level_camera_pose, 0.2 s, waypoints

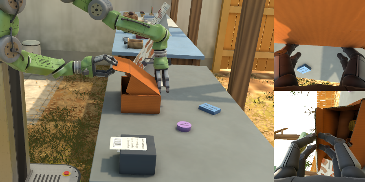R -74 398 1344, 99 -10 3, 10 99 0, 0, tips 19 -10 145, 18 3 144, -18 3 144, -18 -10 146. L 152 514 1418, 13 99 -9, -3 10 99, 110, tips 18 63 147, 18 -63 146, -18 -63 146, -18 63 147. Base. Camera 1384, 2 36 93, 100 -6 0
R481600586599490503510599500000t500500500i500500500m500500500r500500500 L538628604513599491497510599110t500500500i500500500m500500500r500500500 B500500500

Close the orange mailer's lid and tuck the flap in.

R484605586597474503526597501000t500517492i500478487m500478487r500529484 L537630605513599491496510599110t501499500i500500501
